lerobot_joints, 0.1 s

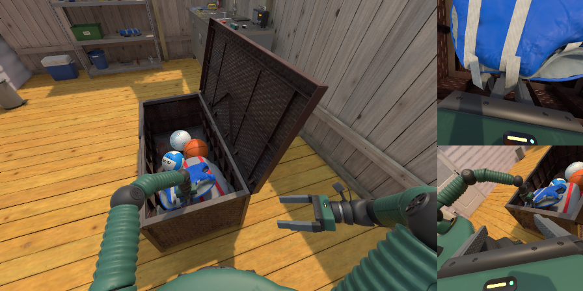R joints 43 23 -7 125 50 87 48, 351 -233 782, 24 88 -42, 84 -40 -36, 110. L joints 16 84 39 67 120 -46 48, 594 153 412, 4 2 -100, 20 -98 -1, 21. Torso joints 365. Base. Camera 115 -4 1354, 70 -3 -71, -4 -100 0
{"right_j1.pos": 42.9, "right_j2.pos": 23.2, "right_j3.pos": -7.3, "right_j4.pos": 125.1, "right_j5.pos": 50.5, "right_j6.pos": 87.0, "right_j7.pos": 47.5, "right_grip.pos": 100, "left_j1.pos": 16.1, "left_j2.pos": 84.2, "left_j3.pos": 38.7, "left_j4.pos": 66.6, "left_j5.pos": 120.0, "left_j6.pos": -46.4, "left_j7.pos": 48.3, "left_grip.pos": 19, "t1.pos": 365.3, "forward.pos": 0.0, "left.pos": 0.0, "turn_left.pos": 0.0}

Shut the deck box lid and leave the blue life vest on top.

{"right_j1.pos": 44.4, "right_j2.pos": 24.9, "right_j3.pos": -7.0, "right_j4.pos": 123.6, "right_j5.pos": 53.3, "right_j6.pos": 89.4, "right_j7.pos": 46.0, "right_grip.pos": 100, "left_j1.pos": 17.4, "left_j2.pos": 77.0, "left_j3.pos": 39.0, "left_j4.pos": 72.6, "left_j5.pos": 118.8, "left_j6.pos": -44.7, "left_j7.pos": 52.8, "left_grip.pos": 0, "t1.pos": 365.4, "forward.pos": 0.0, "left.pos": -0.1, "turn_left.pos": 0.0}
